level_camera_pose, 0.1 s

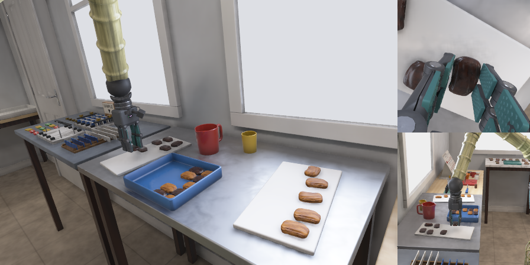R -299 321 901, 0 100 1, -62 1 -78, 35. Base. Camera 391, -4 32 95, 99 12 0
R425580475500600501438501422035 B500500500

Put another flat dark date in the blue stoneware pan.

R434579465500600501436501423034
